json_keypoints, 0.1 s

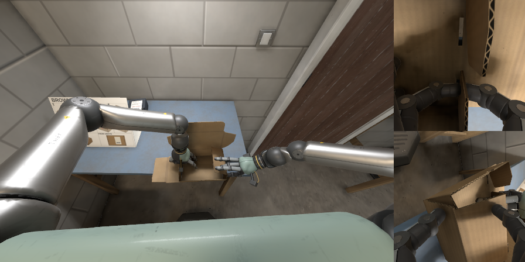R 353 -162 76, -1 76 -64, 14 64 76, 61, tips 0 -28 145, 23 102 129, 0 51 149, -23 103 129. L 440 65 19, -1 6 -100, 4 100 6, 0, tips 0 11 129, 23 -81 144, 0 -5 130, -23 -82 143. Base. Head -3 52. Camera 127 -4 707, 61 -3 -79, -5 -100 0
{"right": {"points": [353.7, -253.8, 153.6, 347.3, -187.8, 45.7, 358.2, -136.1, 107.0], "thumb": [0.0, -27.9, 145.2], "index": [23.0, 102.3, 129.1], "middle": [0.0, 50.8, 148.6], "ring": [-23.0, 102.8, 129.0]}, "left": {"points": [441.4, 57.4, 138.6, 440.8, 74.9, 19.5, 440.1, 54.9, 18.3], "thumb": [0.0, 10.9, 128.7], "index": [23.0, -80.5, 143.7], "middle": [0.0, -4.5, 130.4], "ring": [-23.0, -81.8, 143.2]}, "base": [0.0, 0.0, 0.000], "head": [-0.054, 0.906]}

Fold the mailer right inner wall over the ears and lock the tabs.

{"right": {"points": [347.0, -256.6, 150.1, 340.5, -183.8, 48.8, 359.3, -142.5, 100.9], "thumb": [0.0, -22.1, 143.4], "index": [23.0, 100.0, 131.4], "middle": [0.0, 42.8, 146.5], "ring": [-23.0, 99.8, 131.0]}, "left": {"points": [439.1, 48.9, 125.0, 438.6, 75.3, 7.6, 438.0, 55.5, 4.8], "thumb": [0.0, -7.9, 114.8], "index": [23.0, -78.0, 144.6], "middle": [0.0, 23.3, 104.8], "ring": [-23.0, -78.9, 144.4]}, "base": [0.1, -0.2, -0.001], "head": [-0.057, 0.904]}
